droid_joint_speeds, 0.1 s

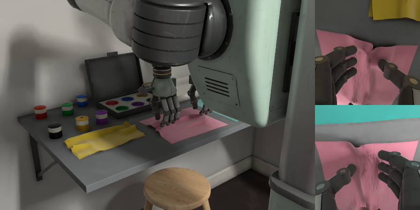R joints 105 45 -121 119 -67 0 -18, 446 -229 42, 0 0 -100, -100 2 0, 39, tips 0 -29 144, 23 27 147, 0 27 147, -23 27 147. L joints 100 0 -112 95 -67 8 4, 456 -58 43, 0 -1 -100, 100 -1 0, 37, tips 0 28 145, 23 -27 146, 0 -27 147, -23 -27 146. Torso joints 689. Base. Camera -349 582 479, 74 -57 -35, -61 -79 -1

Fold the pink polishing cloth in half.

[-0.09, -0.02, -0.03, -0.07, 0.06, -0.06, -0.05, 0.70, 0.000, 0.017, 0.001, 0.000, 0.000, 0.000, 0.000, 0.000, 0.000, 0.000, 0.000, 0.000, -0.07, -0.02, -0.05, -0.05, 0.04, -0.05, -0.02, 0.70, 0.000, 0.000, 0.000, 0.000, 0.000, 0.000, 0.000, 0.000, 0.000, 0.000, 0.000, 0.000, 0.000, 0.000, 0.000, 0.00]
